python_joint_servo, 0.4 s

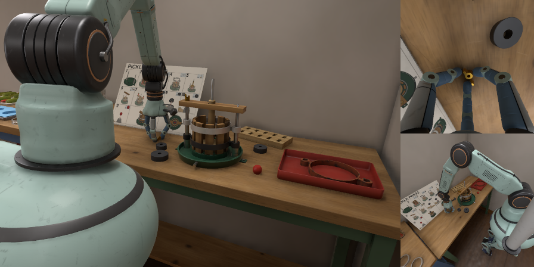R joints -19 48 97 -3 31 -119, 492 172 15, 1 0 -100, -77 64 0, 26, tips 0 -21 147, 18 10 146, -18 11 146. Torso joints 315. Base. Camera -321 -384 366, 86 39 -32, 42 -91 2
arm.servo_j([-0.328, 0.835, 1.691, -0.052, 0.535, -2.081])
arm.gripper.move(0.026)
arm.move_thumb(0.000, -0.021, 0.147)
arm.move_index(0.018, 0.010, 0.146)
arm.move_middle(-0.018, 0.011, 0.146)
torso.move(0.315)
base.move(0.000, 0.000, 0.000)

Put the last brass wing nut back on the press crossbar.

arm.servo_j([-0.328, 0.840, 1.689, -0.046, 0.536, -2.086])
arm.gripper.move(0.013)
arm.move_thumb(0.000, -0.013, 0.147)
arm.move_index(0.012, 0.008, 0.147)
arm.move_middle(-0.012, 0.007, 0.147)
